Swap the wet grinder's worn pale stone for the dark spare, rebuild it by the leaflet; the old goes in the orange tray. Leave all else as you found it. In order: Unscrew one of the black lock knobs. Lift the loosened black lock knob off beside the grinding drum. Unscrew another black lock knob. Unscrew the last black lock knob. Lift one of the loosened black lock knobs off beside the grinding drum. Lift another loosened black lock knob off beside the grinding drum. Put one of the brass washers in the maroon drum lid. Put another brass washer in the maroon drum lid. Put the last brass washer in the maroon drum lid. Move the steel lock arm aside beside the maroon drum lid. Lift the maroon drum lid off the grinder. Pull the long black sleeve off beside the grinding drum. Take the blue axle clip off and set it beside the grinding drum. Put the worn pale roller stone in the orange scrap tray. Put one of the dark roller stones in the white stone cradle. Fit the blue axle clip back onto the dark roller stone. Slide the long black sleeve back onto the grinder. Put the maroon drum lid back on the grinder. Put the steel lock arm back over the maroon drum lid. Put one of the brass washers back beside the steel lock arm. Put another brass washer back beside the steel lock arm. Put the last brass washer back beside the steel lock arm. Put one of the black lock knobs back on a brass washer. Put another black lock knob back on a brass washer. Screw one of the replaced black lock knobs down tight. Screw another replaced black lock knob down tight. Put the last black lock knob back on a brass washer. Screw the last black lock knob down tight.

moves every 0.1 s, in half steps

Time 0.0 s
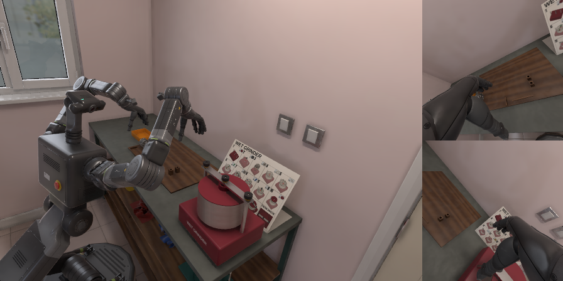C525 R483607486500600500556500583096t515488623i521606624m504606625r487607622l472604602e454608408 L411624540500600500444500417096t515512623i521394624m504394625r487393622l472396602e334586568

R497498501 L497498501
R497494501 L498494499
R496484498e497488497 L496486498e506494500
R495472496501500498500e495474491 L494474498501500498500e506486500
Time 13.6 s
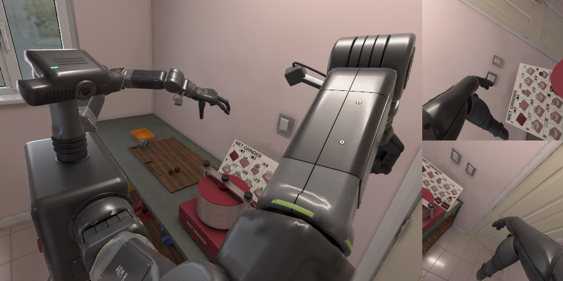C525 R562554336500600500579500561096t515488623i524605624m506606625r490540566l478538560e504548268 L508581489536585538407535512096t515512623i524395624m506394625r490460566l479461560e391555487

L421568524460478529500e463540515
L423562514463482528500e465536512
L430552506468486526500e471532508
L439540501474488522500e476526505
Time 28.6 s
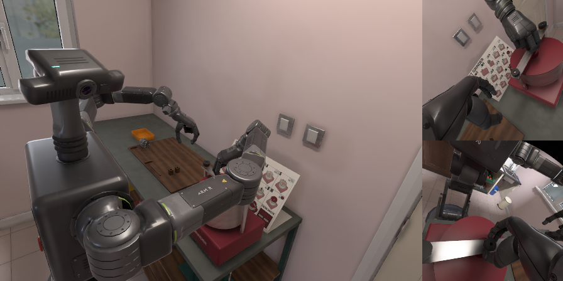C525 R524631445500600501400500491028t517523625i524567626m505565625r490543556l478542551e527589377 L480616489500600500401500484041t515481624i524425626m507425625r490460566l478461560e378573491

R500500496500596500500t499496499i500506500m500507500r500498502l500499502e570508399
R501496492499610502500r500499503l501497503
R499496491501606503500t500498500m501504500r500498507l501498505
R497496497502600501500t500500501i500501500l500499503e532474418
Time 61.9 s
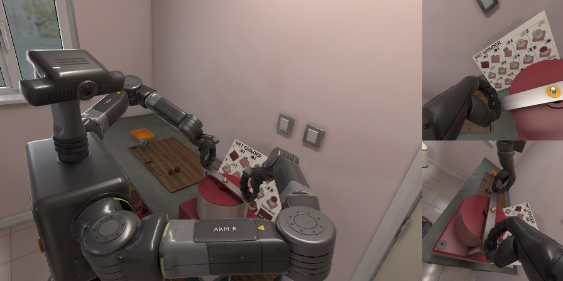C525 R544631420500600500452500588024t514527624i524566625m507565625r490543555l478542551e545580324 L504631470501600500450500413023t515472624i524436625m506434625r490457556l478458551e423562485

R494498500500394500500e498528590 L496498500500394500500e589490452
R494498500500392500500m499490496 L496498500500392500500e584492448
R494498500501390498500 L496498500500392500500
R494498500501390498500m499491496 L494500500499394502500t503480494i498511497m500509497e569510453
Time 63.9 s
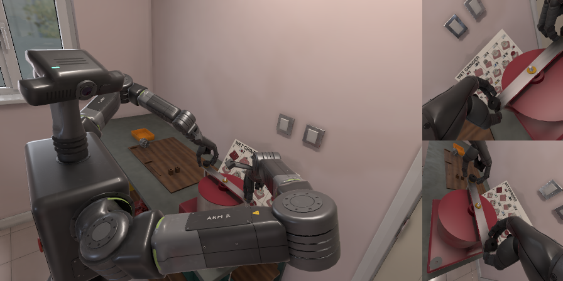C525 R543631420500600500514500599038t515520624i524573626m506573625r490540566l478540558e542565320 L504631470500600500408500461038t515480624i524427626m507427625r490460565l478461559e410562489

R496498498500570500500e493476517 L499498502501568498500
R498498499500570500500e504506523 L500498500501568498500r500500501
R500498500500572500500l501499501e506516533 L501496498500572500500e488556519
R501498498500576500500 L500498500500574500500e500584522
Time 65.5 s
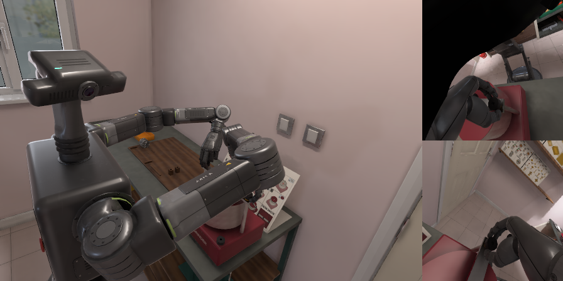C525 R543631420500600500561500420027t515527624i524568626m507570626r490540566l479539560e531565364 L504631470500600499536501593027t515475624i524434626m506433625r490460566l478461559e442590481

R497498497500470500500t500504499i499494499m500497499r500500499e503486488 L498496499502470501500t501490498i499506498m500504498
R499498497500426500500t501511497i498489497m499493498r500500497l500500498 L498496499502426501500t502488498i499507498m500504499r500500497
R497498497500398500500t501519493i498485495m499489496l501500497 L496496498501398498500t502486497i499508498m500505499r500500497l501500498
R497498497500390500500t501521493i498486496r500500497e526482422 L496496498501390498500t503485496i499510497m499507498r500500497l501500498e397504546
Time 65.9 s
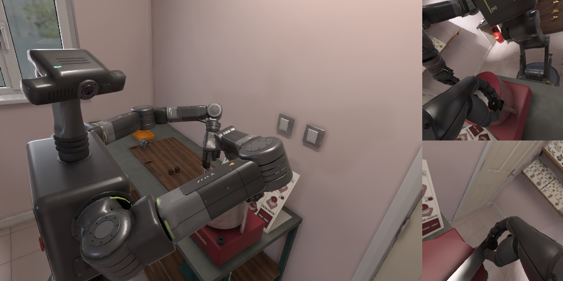C525 R543631420500600500590500456024t516528624i524566626m506568625r490540564l479539558e534562356 L504631470500600501491499600025t514473624i524434626m506433625r490460562l479461556e430591488

R497498497502388501500t500521493i498486496m500490497r500500497l501501497 L498496499500388500500t504482495i498511497m499508497r500500497l500500498
R499496497502390501500m500491497r500500497e528502406 L498498499498388499500t504481494i498512496m499509496r500500497l500500498
R499496497502396501500r500500497l500500498 L498498499499394497500t504480494i498513496m500510496l500500498e417472518
R499498497502406501500r500500497l500500498 L498496499499406497500m500509497r500499498l500499498
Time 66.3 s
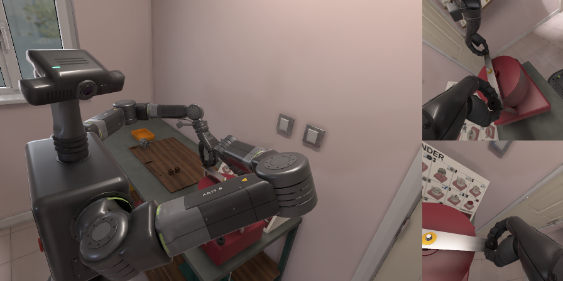C525 R543631420499600499594501534023t516529624i524565626m506568625r490540561l479540555e539561337 L504631470500600500422499562024t514473624i524434626m506434625r491460559l479461553e410588494

R498498499503414499500e516520424 L498496499499414497500e460462503
R498498499503418499500r500501497l500501498 L498498499501418498500
R498498499502420501500t500519494i499489497m500492498l500501498e504512448 L498498499501422498500r499499499l500499499
R498498499502422501500t500515496i499491498m500494499 L498496499500422500500e507464494
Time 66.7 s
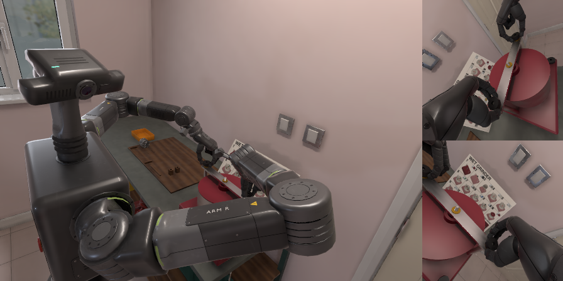C525 R543631420499600500556501583023t515528624i524565626m506568625r490541558l479540553e542565323 L504631470500600500400500505024t514473624i524434626m506434625r490459558l479459552e404581494

R500498500500424500500t500516495i499490497m500494498r500501498l500501498 L498496499500424500500
R500498500500426500500t501515496i498491498 L498498499500426500500t504480494r500499499l500499499
R500498500502428501500t501518494i498491497r499501499l500501499e509536493 L498498499500428500500e541478489
R498498499502426501500t501521494i498490497m500493498r499502500 L498498499500426500500t504482495i498512496m500508497r500499499
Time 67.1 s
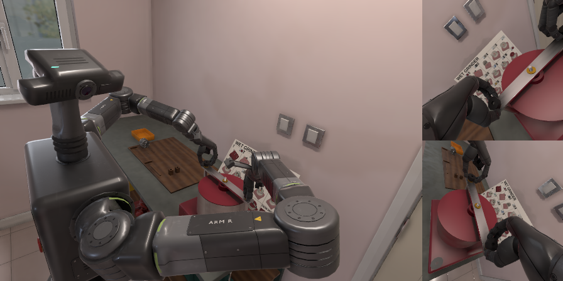C525 R543631420499600500503500600023t515527624i524564626m506567625r490542556l478541551e543571319 L504631470500600500413500451024t515473624i524434626m506434625r490458556l478458551e411575492

R498498499501426498500t501524492i498489496m500492497 L498498499500424500500t503487496i498510497m500505498r500498499
R499498502500422500500r500501500 L498498499500422500500t503486496m500506498e566482477
R499498502500410500500 L498498499500412500500t503483495i498511496m500507497
R497498501500398500500t501523493e502534579 L498498499500400500500t504479494i498513496m500509497
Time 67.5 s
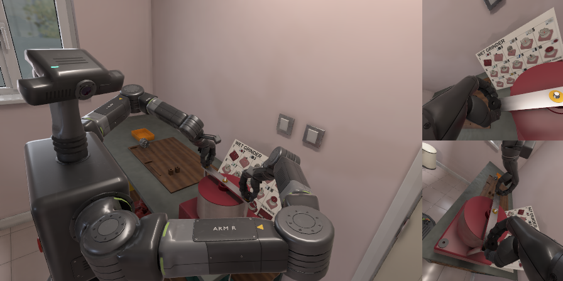C525 R543631419500600500446500584023t516528624i524564625m506567625r490543556l478542551e546581326 L504631470501600500457500410024t515473624i524434626m506434625r490457556l478458551e425572487

R497498503500392500500 L498498499499392502500e587482451
R497498503500390500500 L496498498499392502500e582454436
R497498503500390500500 L496498498499392502500e573440426
R494498504500396500500t499517495i499491498m500495499 L497498501500398500500t503485496i498510498m499506498e563462435
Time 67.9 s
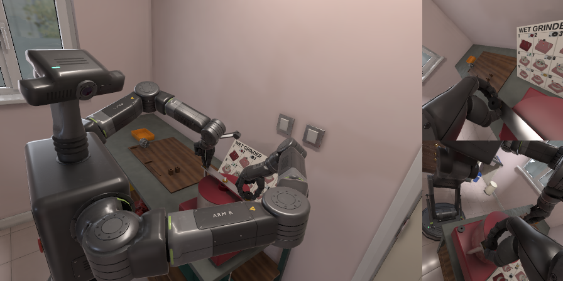C525 R544631419500600501402499518023t517528624i524565625m506567625r490543556l478542551e543584347 L504631470500600500536500407024t516473624i524434625m507434625r490457556l478458551e443563475

R492498503498434499500t499506498i500496499m500498499 L497498501500434500500t500495499i499504499m500502499
R492498503496474498500t500499500i499500500m500500499 L496498500498476499500t500501500i500499500m500499500
Rt499498500i499501500m500501500 Lt500501500
Rt499498500i499502500m500502500 L496498498t500502500i500498500m500498500
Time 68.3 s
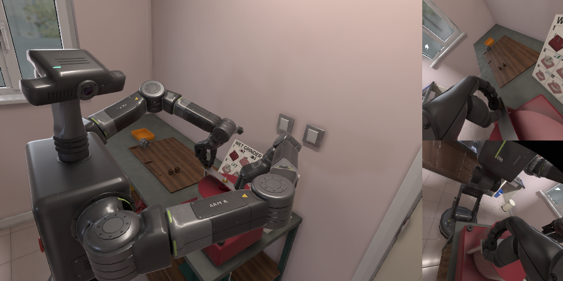C525 R543631420499600501401499488027t518525624i524567626m506567624r490543556l478542551e540584356 L504631470500600500562500422027t515475624i524433626m506433625r490457556l478458551e447563470

Rt498499500i500502500m500503501 Lt500502500i500498500m500498500
Rt498495499i500506499m500506500r500499501l500499501 Lt500505500i500494500m500495500r500501501l500501501
Rt497495500m500504501r500500503 Lm500495500r500501502
R496498498500500500500i500504500r500499504l501498505 Lt500503500r500502506l501502505
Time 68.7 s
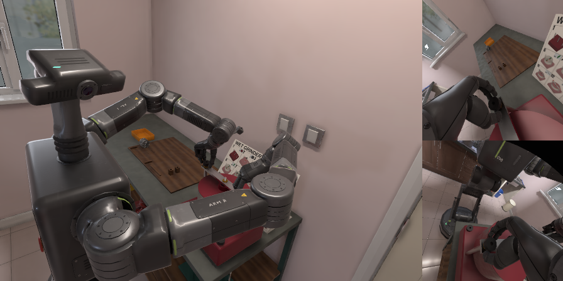C525 R543631420500600500401500488036t516521624i523572625m506573625r490542557l478541551e540584357 L504631470500600500562500421036t515479624i524428626m507429625r490457557l478459551e447563470

Rt499499500r500499503l501499504 Li499499500r500501504l501501504
Rr500497504 L496498500r500502507l501502506
Rt500501500r500498504l501498503 Lr500501505
Rl501499503 Ll500501504
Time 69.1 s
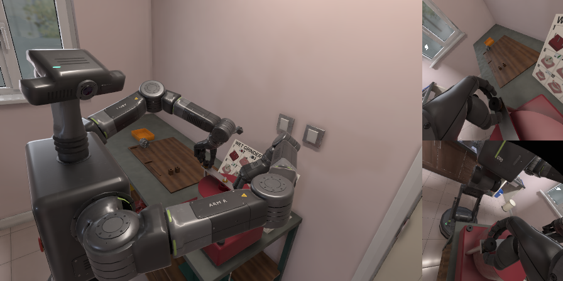C525 R543631420499600500401499488038t515520624i524573626m506573626r490540562l479539556e540585356 L504631470500600500562500421038t515480624i524427626m507427625r490460564l479461557e447563471

Rr500500502 Lr500500502
Rr500500502
R499498497500526500500l500500501 L498498499500524500500
R499498497500570500500l500500501e524498432 L498498499501568498500e466480519
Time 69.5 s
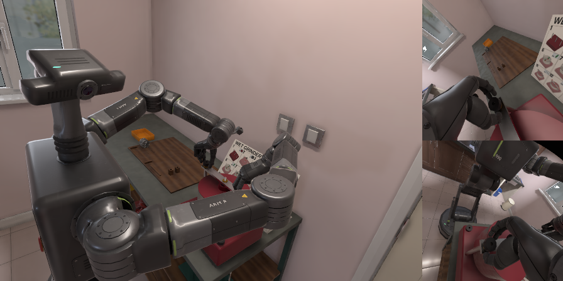C525 R543631420500600500400500496038t515520624i524573626m506573626r490540565l479539558e541585354 L504631470500600499556500417038t515480624i523427626m507427625r490460566l478461559e446562471

R497496497500600500500r500501501 L496496498501600498500
R495494496500608500500 L495496496502610501500
R496496498500610500500e514484393 L496496498502610501500e422492542
R497496501500608500500 L497498501500606500500
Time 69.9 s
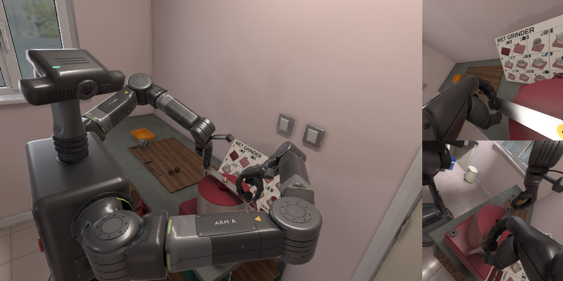C525 R543631420500600499426501567038t515520624i524573626m506573626r490540566l479539559e545583332 L504630470500600500480500402038t515480624i523427626m506427625r490460566l478461560e431558479

R497496501502602501500e496456425 L497498501498598499500e415512543
R497498501503590499500 L497498501499588497500
R498498499503580499500e487444469 L497498503501578498500
R498498499500574500500 L497500501500574500500
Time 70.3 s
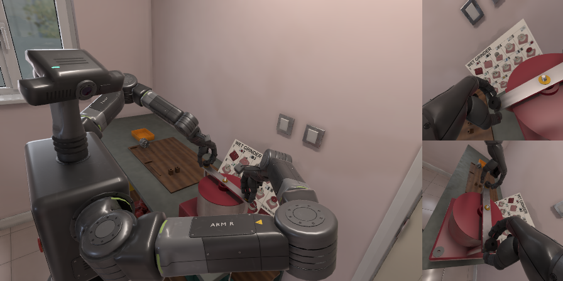C525 R543631420500600500486500599038t515520624i523573626m506573626r490540566l479539559e544572320 L504630470500600501422500437038t515480624i523427626m506427625r490460566l478461560e415562487

R498496499500570500500 L499498502498570499500e453512515
R496498498500570500500 L499498502498568499500
R496496498500570500500e492476514 L497498501498568499500
R498496499500568500500e506514518 L497500501500566500500
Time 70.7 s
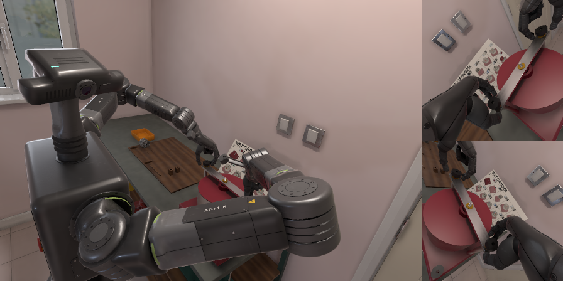C525 R543631420500600500531501595038t515520624i523573626m506573626r490540566l479539559e541562321 L504630470500600500402500479038t515480624i523427626m506427625r490460566l478461560e406565490

R500498500500570500500e511530526 L500498500501568498500
R500498500500572500500 L501496498501570498500e500558515
R498498499500574500500e497496555 L500498500500574500500e512584518
R498496499501580498500 L497498501500580500500e528588511
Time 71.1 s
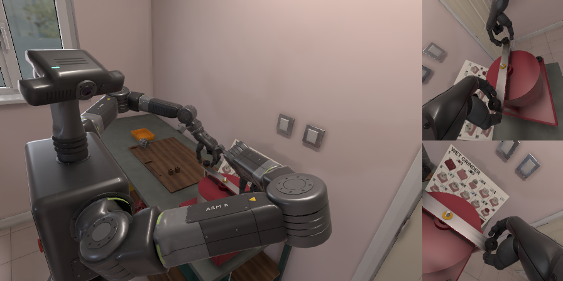C525 R543630420499600500580500560038t515520624i523573626m506573626r490540566l479539559e542565329 L504630470500600500407500537038t515480624i523427626m506427625r490460566l478461560e406578493

R498500499498588499500 L496500500500588500500e547582502
R498498499497598501500 L496500498500600500500
R498498499497606501500t500505500i500495500m500494500e475496598 L499498497500608500500t500495500i500506499m500504500
R499498497498610499500 L502498496503610499500
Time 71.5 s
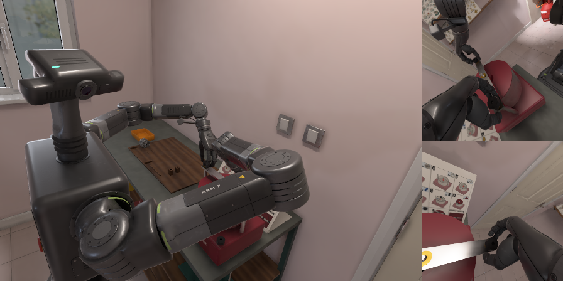C525 R543631420499600501600501491036t515521624i524572626m506572626r490540566l479539559e538563348 L503630470500600499456501590037t515479624i523428626m506428625r490460566l478461560e420590492

R500498496498610499500i500494500m500494500e464498589 L502498496503610499500i500506500m500504500
R498498495499612502500t500504500i500494500m500500499e462500582 L500498496502612501500t500496500i500504500m500505500
R494496498499590502500t500504500i500494500 L500496496504590502500t500496500i500498500
R494498498499544502500i500499500 L499494497504544502500m500499500
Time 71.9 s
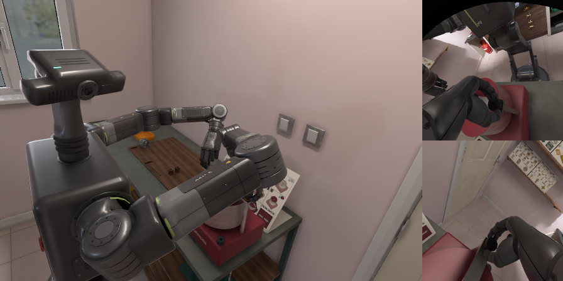C525 R544630420500600501565500424027t515526624i524567626m506569625r490540566l479539559e531564363 L504631470501600498531501595027t515475624i524433625m506432625r490460566l478461560e440590482

Ri499496498m500497499 Lt500494498i500504499m500502499
R494498498500502500500t501511497i498492497m500492498r500500498l500501499 Lt500485496i499510498m500506497r500500497l501499498
R494498498500480500500t502519494i498487496m500489497r500500497l501500497 L497498497502480501500t502478493i499513497m499511496
R497498497500434500500t502521493i498486496m500489496e509478467 L497498497502436501500t502481495i499509498m499509497r500500497l501499497e448502531
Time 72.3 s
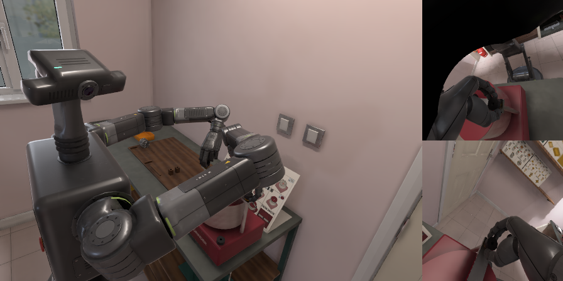C525 R543631420500600500565500424024t516528624i524567625m506568625r490541564l479539558e531564364 L504631470500600499531500595024t515473624i524435625m507433625r490460564l479460558e440590482

R497498497500400500500r500500497l501500497 L497496497502402501500t502486496i499506499m499507498r500500497
R496498498500390500500r500500497 L496496498500390500500t502483495i499507498m500508497r500500497l500500498
R498498499500388500500t500520494m500490497l500500498 L498498499501388498500t503481494i499508498m500509497r500500497l500500498e400500539
R498498499502388501500r500500497l500500498 L500498500501388498500t503479493i499510497m500510496r500500497l500500498
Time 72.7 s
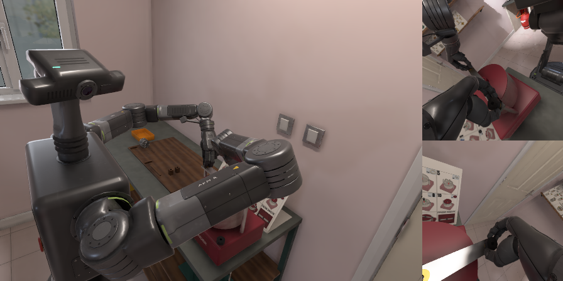C525 R543631420500600500598500481023t517529624i525566625m506567625r490540561l479539555e536560348 L504631470500600500465500594024t515472624i524435625m506433625r490460561l479460556e420590492

R499498497502394501500 L498498499499394497500i498510497l500499498e414472519
R498498499502406501500r500501497l500501498 L498498499499404497500r500499497l500499498
R498498499500414500500 L500498500500412500500l500499498e460460503
R498498499500418500500t501516495i498490497m500492497r500501498l500501498 L499498502500418500500
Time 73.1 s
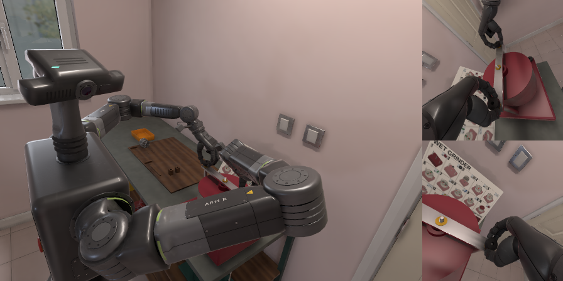C525 R543630420500600500584500554023t515528624i524565625m506567625r490541558l479540553e541564330 L504631470500600500410500544023t515472624i524435625m506433625r490459558l479459553e406583494

R498498499502420501500t501514496i498491498m500494498r499501498l500501499 L497498501501420498500
R498498499502422501500l500501499 L497498501501420498500t502483495i499509498m500509498r499499499l500499499e500460494
R498498499502426501500r499501499 L497498501500424500500t502481494i499510497m500510497
R497500501500428500500t501515495r500502499l500501499e506524481 L497498503500428500500t502483495
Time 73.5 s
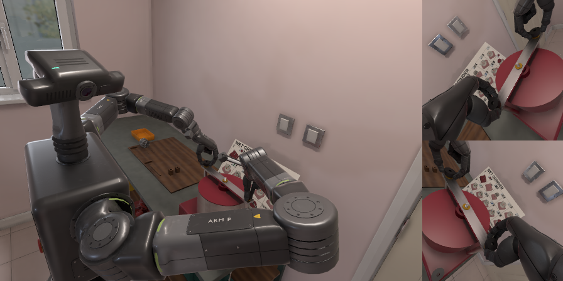C525 R543630420499600500533500595024t515527624i524565626m506567625r490542556l478541551e543570319 L504630470501600500402501479023t515472624i524434625m507432625r490458556l478458552e406576493

R497500501500428500500t501514496 L497498503500428500500t502487497i498508498m499508498r500498499l500500499
R497498501500426500500t501517495i498490497m500493498e508532506 L497498503500426500500m499508497e552478484
R497498501501424498500t501520494m500493497 L496498500499424502500t501484496i498509498m499508497
R497498501501422498500t501522493i498488496m500492497 L496498500499422502500t500486496i499508498m500507498
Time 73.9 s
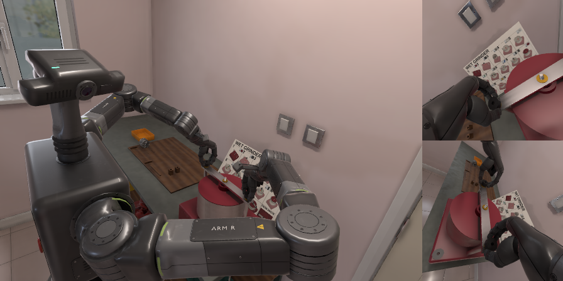C525 R543630420500600500478500598023t516527624i524565626m506566625r490543556l478542550e545577320 L504630470500600500428500430024t517472624i524434625m506433625r490457555l478458551e416572490

R497500501500412500500e507540551 L496498500500412500500t500484495i499509497m500508497e575484470
R497500501500400500500 L495500502500402500500t499486496i499508498m500507498
R496498500500394500500e496524594 L495500502500396500500e585492457
R495498502500388500500 L496500500499390502500t500485496i498508498e584472444
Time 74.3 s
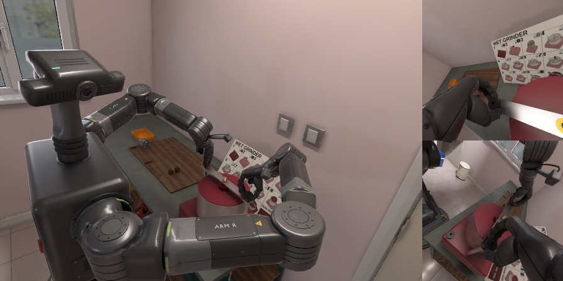C525 R543630420499600500419499559023t517527624i524565625m506566625r490543556l478542550e545584335 L504630470501600500493500400024t516473624i524435625m507433625r490457555l478458551e433569483

R495498502501390498500 L494500500499392502500t500483495i498509497m499508497e576450432
R495498502499394497500t499518495i498490497m500493498 L493498501500396500500t501484495e565454431
R493498501498428499500t499508498i499496499m500497499 L494498500500430500500t500493498i500503499m500503499e542478455
R493498501498470499500t500499500i500499500m500501500 L494498500500470500500t500501500i500499500m500499500
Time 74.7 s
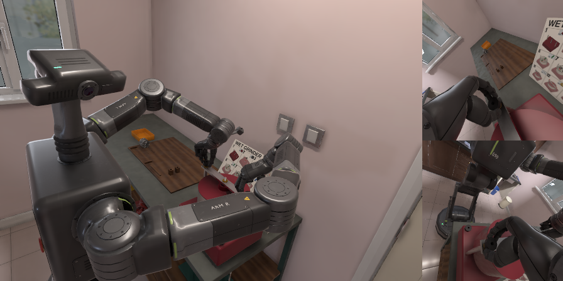C525 R544630420498600501400498492023t518527624i524565626m506566625r490543556l478542550e540585355 L505630470500600501559500420024t516473624i524435625m506433625r490457555l478458551e447561470

R494498500497492497500t499499500i500501500 Lt500501500i500498500m501498500
R494498500497500497500t498499500i500502500m500502500 L494498500498504499500t500501500i500498500m500498500
R496498500499536497500t499499500i500503500m500503500 L496500500498540499500t500501500i500498500m500497500
R497500501498582499500t499497500i500505500m500505500 L497500501500582500500t499504500i500495500m500495500
